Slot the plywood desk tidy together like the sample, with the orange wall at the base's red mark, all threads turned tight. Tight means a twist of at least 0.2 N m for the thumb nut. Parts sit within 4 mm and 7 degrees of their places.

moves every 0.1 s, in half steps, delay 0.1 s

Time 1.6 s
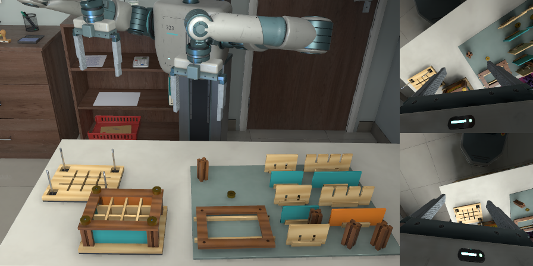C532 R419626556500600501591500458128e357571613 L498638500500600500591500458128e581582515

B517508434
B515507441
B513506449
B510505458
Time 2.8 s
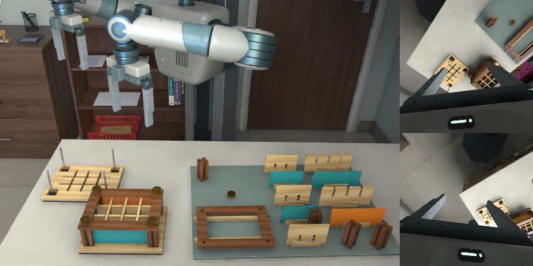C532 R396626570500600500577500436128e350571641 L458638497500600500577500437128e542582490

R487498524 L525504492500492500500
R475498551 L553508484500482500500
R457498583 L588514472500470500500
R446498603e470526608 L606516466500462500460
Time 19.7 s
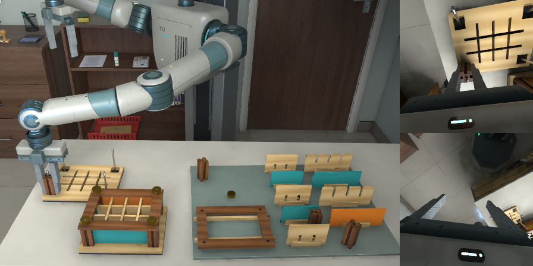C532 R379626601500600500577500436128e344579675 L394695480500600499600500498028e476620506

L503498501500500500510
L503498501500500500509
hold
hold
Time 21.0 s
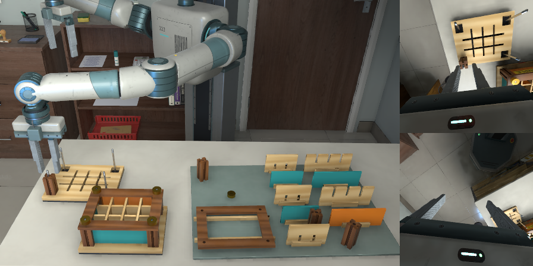C532 R379626601500600500577500436128e344579675 L402671478500600498600500500037e486606500

L630494472503468501500e624494443
L633498473503464501500
L634498474502462499500
L634498474502462499500
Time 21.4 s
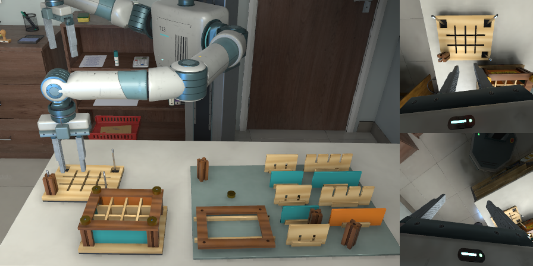C532 R379626600500600500577500436128e344579675 L425670473499600499598501521046e509605490

L633500473502460499500
L633500473502458499500
L632500474502456499500
L632498474502456499500
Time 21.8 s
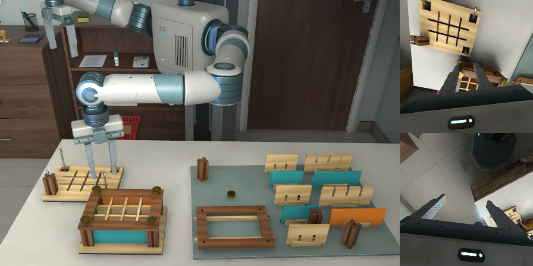C532 R379626600500600500577500436128e344579675 L448670468499600499589501545046e532606486

L630498475500456500500
L628498476500456500500
L625498475502456499500e606498513
L625498475502456499500
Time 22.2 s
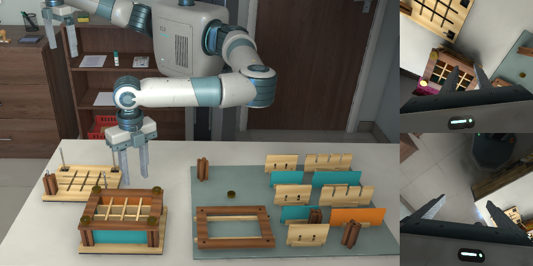C532 R379626600500600500577500436128e344579675 L471670463499600499574501567046e553606487

L623498474502456499500
L624498476500454500500
L622498477500456500500
L624498476500456500500
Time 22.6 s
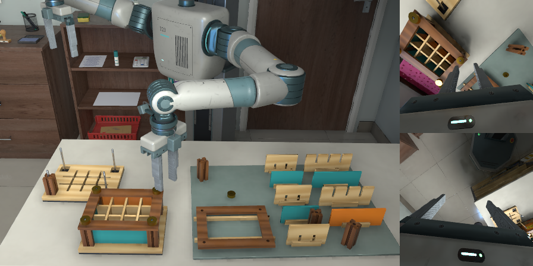C532 R379626600500600500577500436128e344579675 L493670458499600499552501585046e572607491

L621498475502456499500
L623498474502454499500
L623498474502454499500e577504538
L625498475499456498500e573498540
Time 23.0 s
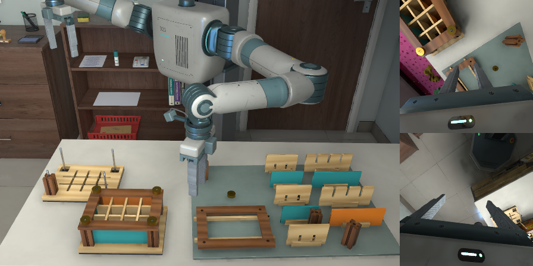C532 R379626600500600500577500436128e344579675 L514670453499600500527500596046e587608498

L628498476499456498500
L628498476499456498500
L630498475500456500500
L630498475500458500500
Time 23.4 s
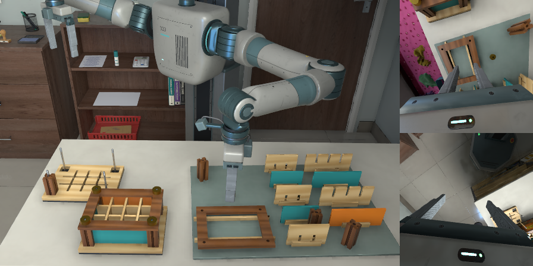C532 R379626600500600500577500436128e344579675 L534670449500600500503500600046e600609506

L632498474500458500500
L630496475499460498500
L630498475499462498500
L630500475499464498500
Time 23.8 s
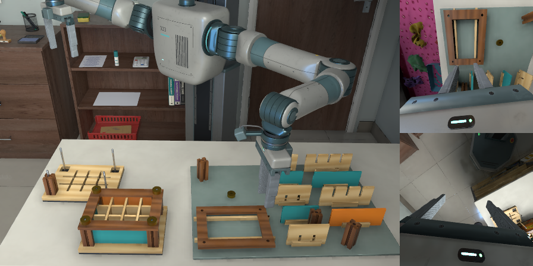C532 R379626600500600500577500436128e344579675 L560671443499600500475500597046e609610513

L630502475500466500500
L630504475499466498500
L630506475501466497500
L629506473499462498500
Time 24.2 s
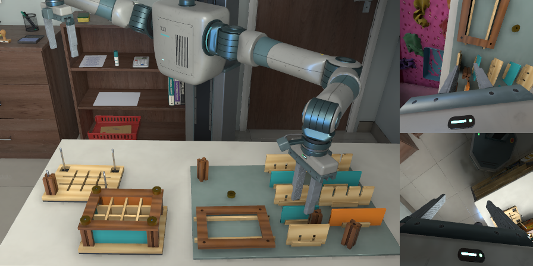C532 R379626600500600500577500436128e344579675 L581671439499600500457499590046e614611517

L625508475499460498500
L619510477499462498500
L596510481499470498500
L567506487499480498500
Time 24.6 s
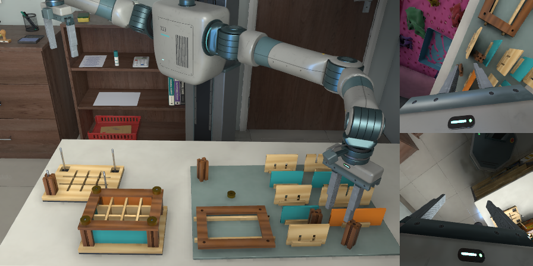C532 R379626600500600500577500436128e344579675 L605674433499600501436499577046e614611518

L535502493499488498500
hold
hold
hold
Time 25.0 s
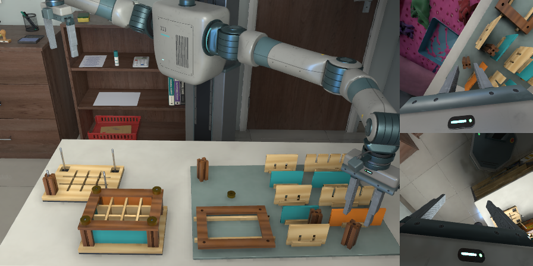C532 R379626600500600500577500436128e344579675 L609674432499600501432499573046e614611517

hold
hold
L498496504
L496496505
hold
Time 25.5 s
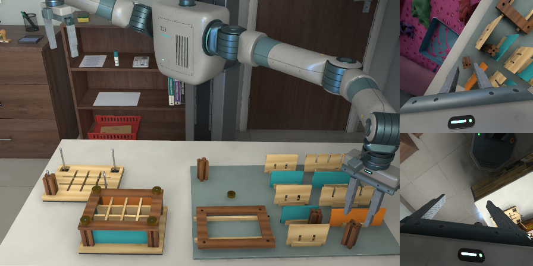C532 R379626600500600500577500436128e344579675 L609674432500600500432500573046e614611517

hold
hold
L499516503498502501500
L499534503
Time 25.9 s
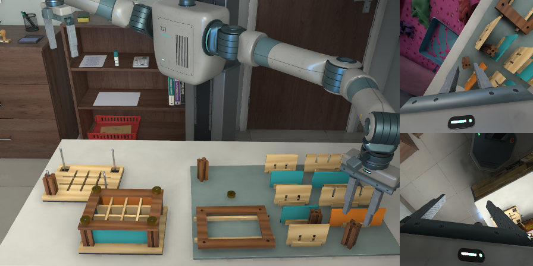C532 R379626600500600500577500436128e344579675 L609676432500600500432500574046e614611517

L499552503
L499558503
L499562503
L501562502
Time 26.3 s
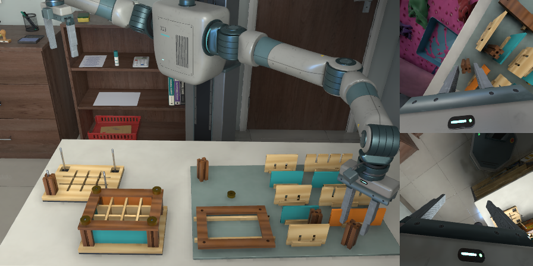C532 R379626600500600500577500436128e344579675 L609687432500600500433500574046e614613518

L501554502
L499544503499502498500
L499526503
hold
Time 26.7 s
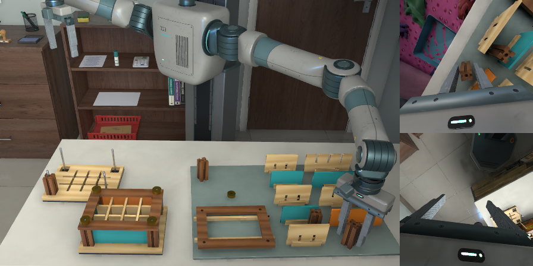C532 R379626600500600500577500436128e344579675 L609695432500600500433500574046e614614517

L499500503
L499498503500500500460
L499498503500500500460
L498496501500500500463
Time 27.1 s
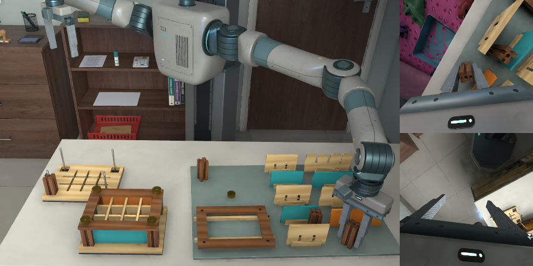C532 R379626600500600500577500436128e344579675 L609695432500600500433500574028e614614517

hold
hold
hold
L499470503
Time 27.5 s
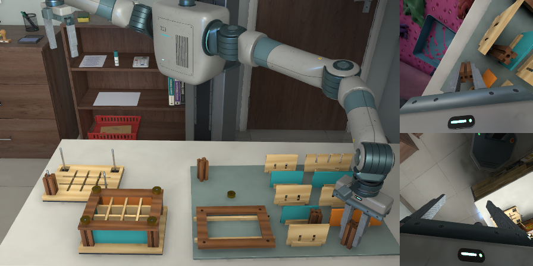C532 R379626600500600500577500436128e344579675 L609695432500600500433500574028e613614517

L499440503
L494404506
L483382510
L465374516
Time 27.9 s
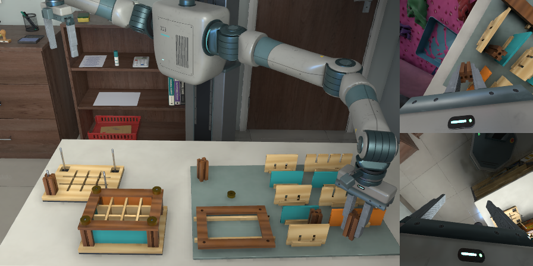C532 R379626600500600500577500436128e344579675 L608681433500600499433500574028e615612518

L444380523500498500500
L423396531500496500500
L404414538500492500500
L390436542501490502500
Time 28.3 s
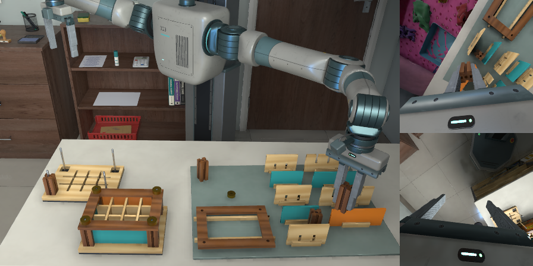C532 R379626600500600500577500436128e344579675 L593661438501600499431501572028e616610519

L380454545501488502500
L375472548503488501500
L370484549503488501500
L370492551501486502500
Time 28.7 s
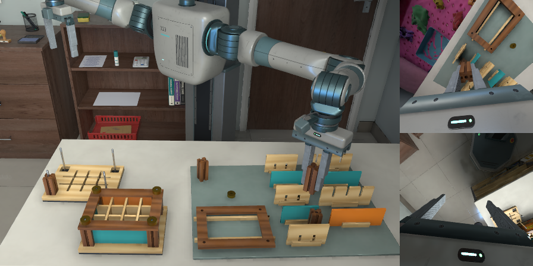C532 R379626600500600500577500436128e344579675 L574656445501600499426501568028e614610517

L369496550501486502500
L369498550501486502500
L369500550501486502500e458494465
L369502550501486502500e451490462
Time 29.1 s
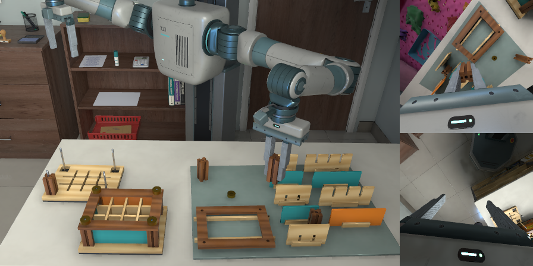C532 R379626600500600500577500436128e344579675 L548656454501600499420501560028e609610512

L370500549501484502500
L371498550501484502500
L371498550501484502500
L371498550501484502500
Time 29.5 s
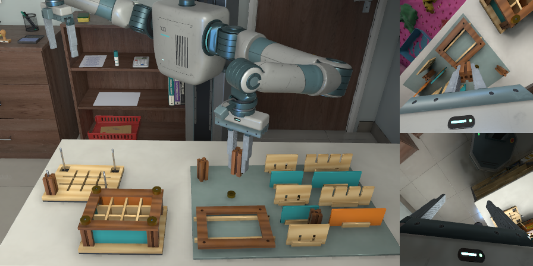C532 R379626600500600500577500436128e344579675 L528656462501600499415501553028e599608505

L370498549501484502500
L372498548501484502500
L372498548501484502500e409490455
L373498549500484500500
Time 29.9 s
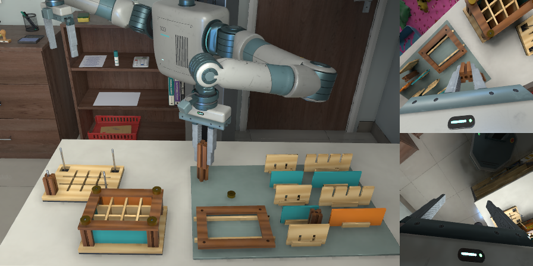C532 R379626600500600500577500436128e344579675 L502656471500600500410500543027e584607496

L373498549500484500500
L371498550500484500500
L373500549499484503500
L372498548499484503500
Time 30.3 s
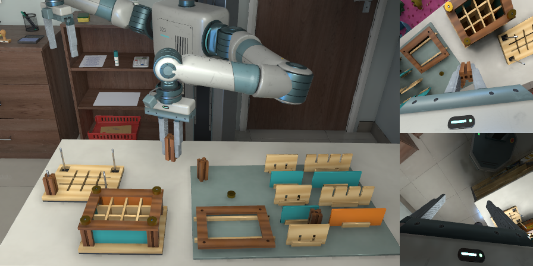C532 R379626600500600500577500436128e344579675 L482656478501600500406501535027e564606489

L372498548499484503500
L372498548500484500500e373488484
L373500549500484500500e373484491
L375498548498484501500e370488498
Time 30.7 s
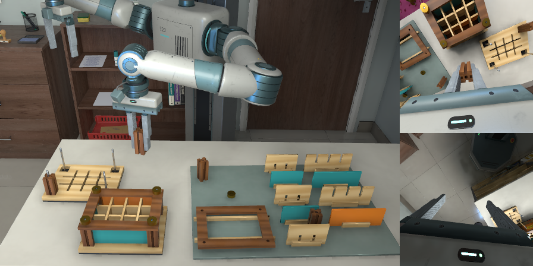C532 R379626600500600500577500436128e344579675 L459656486501600500403501525027e543603486

L375500548499486503500e374492504
L374498547499486503500e371496511
L374498547501486502500
L375498548498486501500
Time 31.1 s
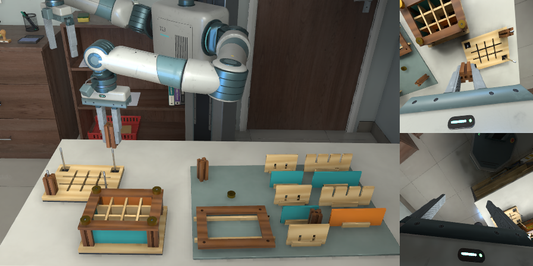C532 R379626600500600500577500436128e344579675 L437656495501600500401501516027e520602488

L375500548498486501500
L375500548498488501500
L374498547499488503500
L375498545499488503500
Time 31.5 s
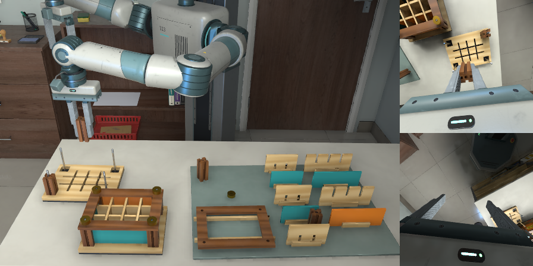C532 R379626601500600500577500436128e344579675 L414657503501600500400501508027e497601495

L383498543499490503500
L409498535498492501500
L437498524
L470498512499496503500
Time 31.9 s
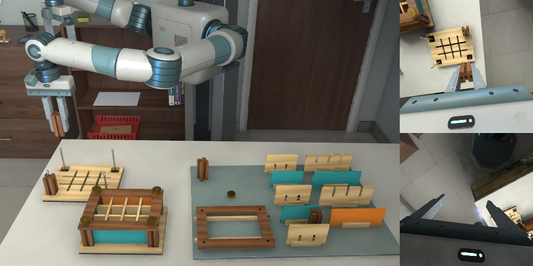C532 R378626601500600500577500436128e344579675 L396657510501600500400501503027e480600504

hold
hold
hold
hold
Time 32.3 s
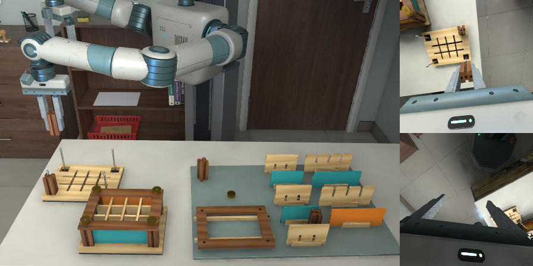C532 R379626600500600500577500436128e344579675 L394657510500600500400500502027e479600504

hold
L503498501
L504498500
L506498499
hold
